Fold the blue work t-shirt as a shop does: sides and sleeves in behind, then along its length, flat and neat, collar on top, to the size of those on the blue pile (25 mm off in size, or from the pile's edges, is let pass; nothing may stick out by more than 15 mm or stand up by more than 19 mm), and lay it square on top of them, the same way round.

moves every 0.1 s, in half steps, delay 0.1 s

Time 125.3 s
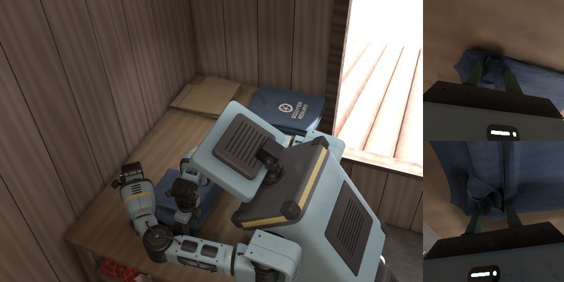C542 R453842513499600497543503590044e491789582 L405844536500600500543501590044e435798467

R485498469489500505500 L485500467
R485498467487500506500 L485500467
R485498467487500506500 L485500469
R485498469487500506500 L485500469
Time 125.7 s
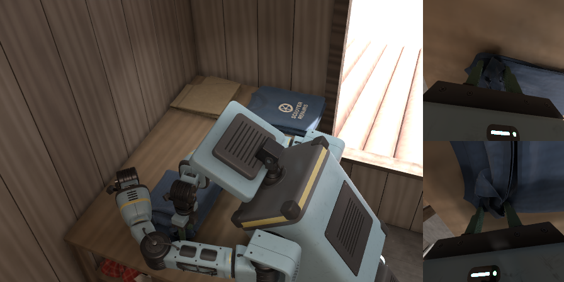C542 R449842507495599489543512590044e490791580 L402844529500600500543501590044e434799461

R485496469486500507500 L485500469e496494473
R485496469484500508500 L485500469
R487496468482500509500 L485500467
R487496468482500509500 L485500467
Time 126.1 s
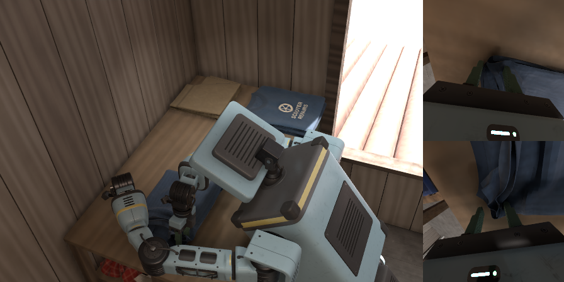C542 R446841500490597478542524587044e489793579 L398844523500600500543501590044e433798455

R485496469484500508500 L485500467
R485494469484500508500 L486496471
R490484474486498507500 L489486476
R492472484491500504500 L492474484
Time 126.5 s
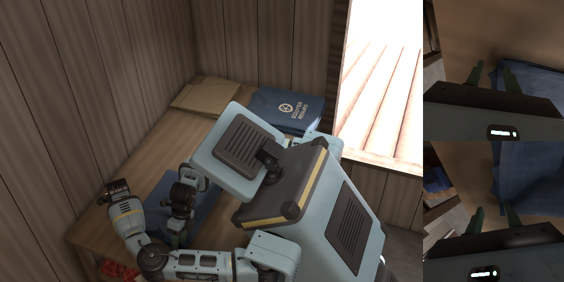C542 R443840494485593466540537584044e489796578 L395844516500600499543501590044e433798450

R498458496499500503500 L497458495
R504448509505500497500 L503448507
R513446527513500494500 L515440528
R517450541516500492500 L521446541
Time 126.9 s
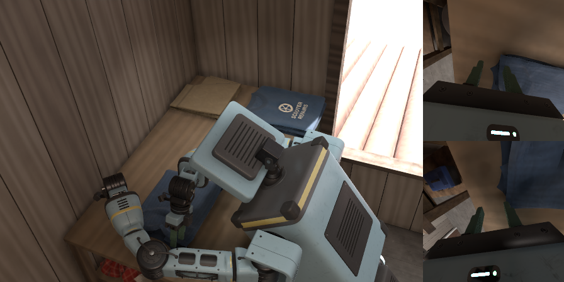C542 R443830494485593467540537584044e489793578 L395834516500600500543501590044e433795450

R513468532513500494500 L515466533e507472528
Le502486510
Re502490499
L499504498
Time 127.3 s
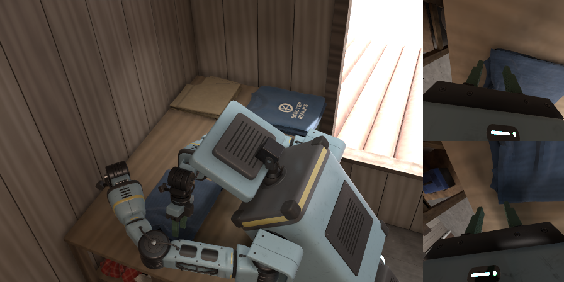C542 R446825499488596473541529586044e490787578 L398829521500600499543501590044e434790455

hold
hold
hold
R501496511502508499540 L504496500500506500540
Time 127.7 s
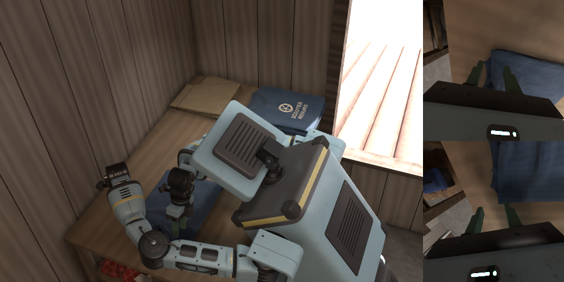C542 R446825499488596474541529586044e490786578 L398829521500600499543501590044e434789455

R502492523501514497540 L511492499500514500540
R502492532501518497540 L513490500500520500540
R501494535500522496540 L513492500500522500540
R502494537502524495534 L515494499500522500535
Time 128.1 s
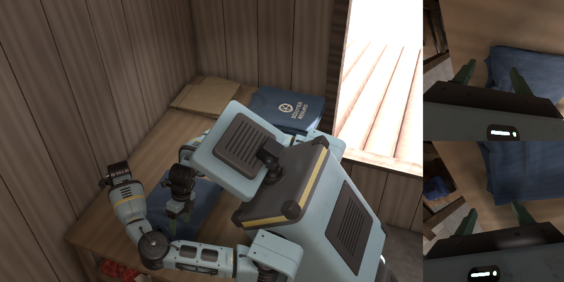C542 R446824504487596476551528582083e491784581 L400827521500600500553501585083e434789454

R502494541502524495500 L515494499500524500500
R503496543502526495500 L517496499499526498500
R502498547502528495500 L520496500499528498500
R502498550502530495500 L520498500500530500500
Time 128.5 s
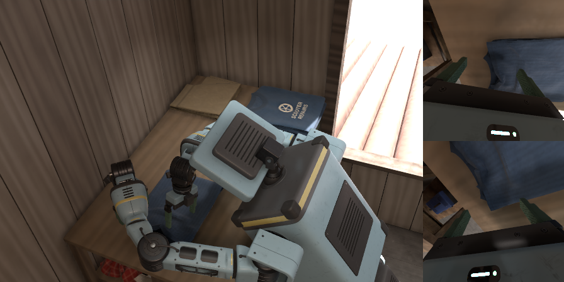C542 R447823513486597479566524571109e493783587 L403826521500600500568500574110e434789453

R504500551504530494500 L520498500500532500500e500494487
R504500551504532494500 L522500499500532500500e500488487
R503502554501534493500 L522500499499532498500e502490486
R502502556501534493500 L522500501499534498500
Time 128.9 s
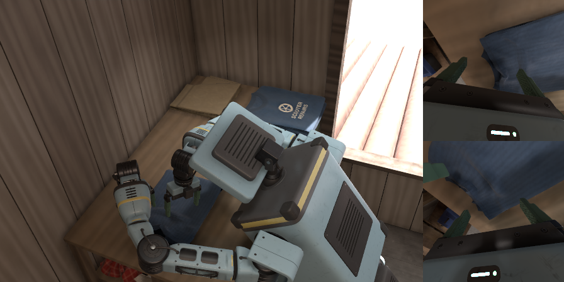C542 R447823524486598485582520554109e496783594 L408826521500600500583500556110e434788451

R504506556503534492500 L522506501499534498500
R504506556504534494500 L522508501500534500500
R504506556504534494500e522490532 L522506499500534500500
R505508557504534494500 L524506500500534500500
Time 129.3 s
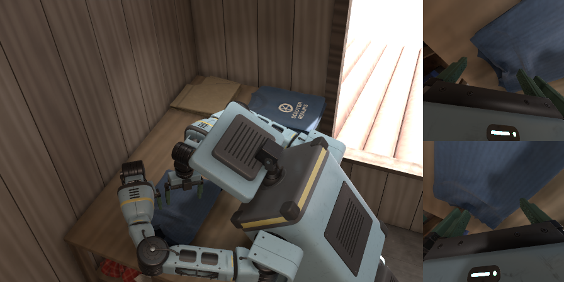C542 R448824536488599490594515531109e500782600 L413827521500600500594500533110e433788449

R505510557501534493500 L524508500500534500500
R504514556501534493500 L522514499499534498500
R503512554504532494500 L520512500499534498500
R505512553504532494500 L522512501500534500500
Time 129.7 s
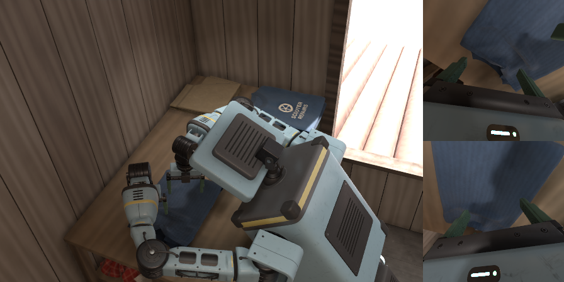C542 R449826548491599494599509507109e504781607 L417829521500600500600500508110e433789447

R504514551502532495500 L522512501500532500500
R503516549502530495500 L520514500499530498500
R504516547502528495500 L517516499499528498500
R503514545502528495500 L517516499500526500500
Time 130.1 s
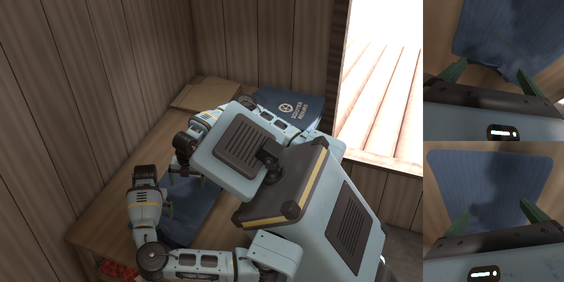C542 R450829558494600497599505484109e508782612 L422831521500600500599500484110e433791446

R504514542502526495500 L518514500500526500500
R503516539502524495500 L515514499500524500500e500500496
R504518536502522495500 L513516500500522500500
R504516531503518496500 L513516500500520500500
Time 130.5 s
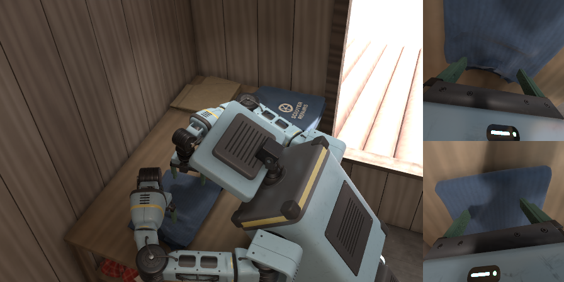C542 R451832567498600499594501466109e511784615 L425834521500600500594500466110e433793445

R501514526501516497500 L511516499499516498500
R501508515 L506508499500510500500
hold
R500500500502500499500
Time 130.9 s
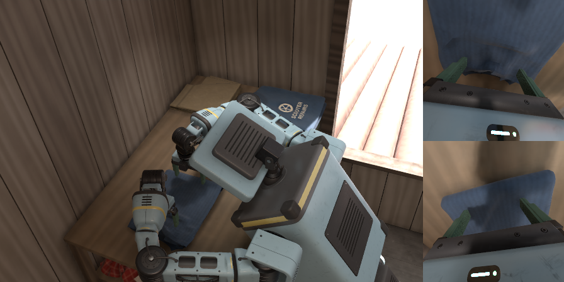C542 R452835572500600500590500457109e512785618 L427837521500600500590500457110e433794445

hold
hold
R500506500498500501500 L500502504500498500492
R502512499 L502502510
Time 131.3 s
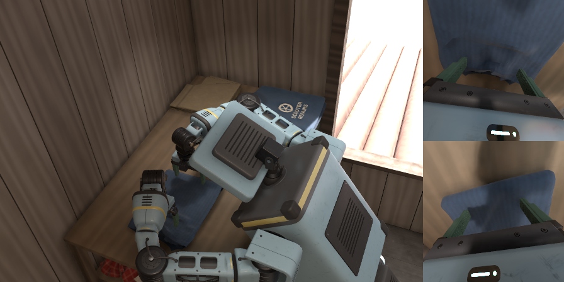C542 R451835572500600500590500457109e512785617 L427837521500600500590500457110e433794445

R500516500 L506504513500500500492
R500518500 L507506514500500500492
R500520500 L507508514
R500520500 L508510516500500500492
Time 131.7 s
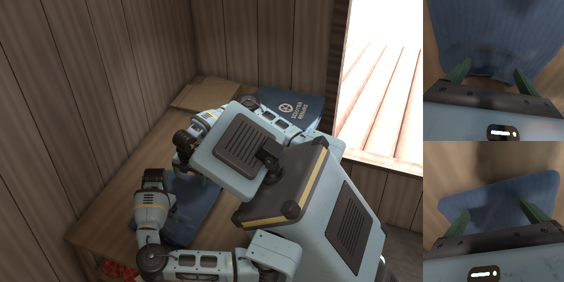C542 R452839571500600500590500457109e512787618 L428838523500600500591500458094e433795447

R500516500 L508512516
R500514500e500498500 L507514514500500500492
R500512500 L505516511
R500508500 L504518509500500500492
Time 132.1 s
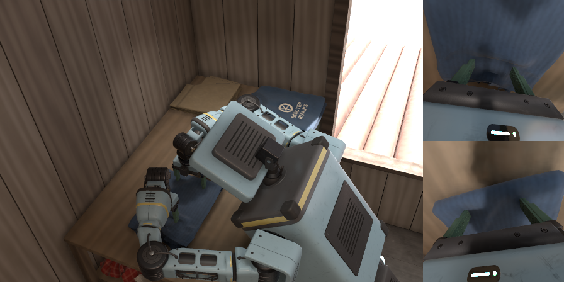C542 R452842572500600500590500457109e512788618 L430841527500600500591500458078e433796450

R500506500 L501516506
R500506500 L498518501500500500492
R500504500 L495514489
L492508479500500500492
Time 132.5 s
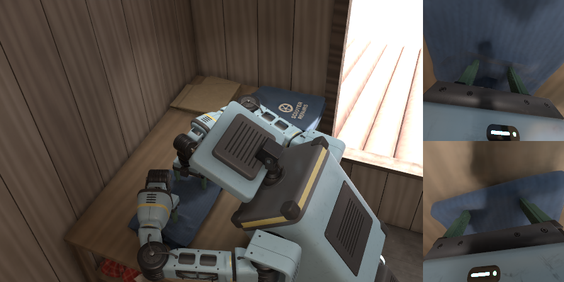C542 R452843572500600500590500457109e512788618 L430844527500600500591500458062e433798451

R500502500 L489502476e500496476
L488502475500500500492e501494473
L487502473
L486502471500500500492
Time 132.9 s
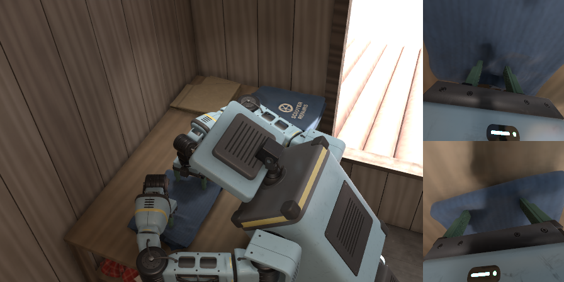C542 R452843572500600500590500457109e512788618 L428845522500600500591500458046e432798446

L487500473
L487500473500500500492
L487502473
L487502473499500498492
